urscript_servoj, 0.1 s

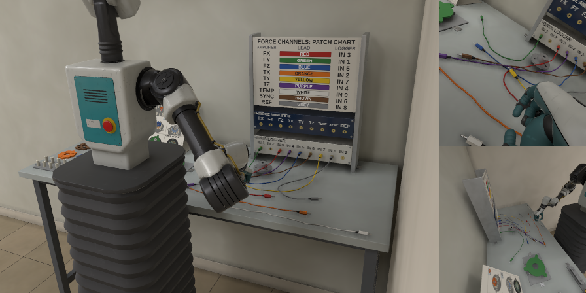R joints -46 42 140 19 -49 32, 249 -253 63, -2 20 -98, 99 10 0, 10, tips 18 29 106, 17 65 108, 7 44 74, -10 40 66, -21 39 60. Torso joints 439. Base. Camera -928 -781 736, 84 41 -36, 42 -91 -5
servoj([-0.8005, 0.7368, 2.4425, 0.3336, -0.8474, 0.5653])
rq_move(228)
set_thumb([0.018, 0.029, 0.106])
set_index([0.017, 0.065, 0.108])
set_middle([0.007, 0.044, 0.074])
set_ring([-0.010, 0.040, 0.066])
set_little([-0.021, 0.039, 0.060])
set_torso([0.439])
set_base([0.000, 0.000, 0.0000])

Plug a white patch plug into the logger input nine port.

servoj([-0.8655, 0.6298, 2.4127, 0.3668, -0.7669, 0.4525])
rq_move(227)
set_index([0.017, 0.064, 0.108])
set_middle([0.007, 0.044, 0.073])
set_base([0.000, 0.000, -0.0001])
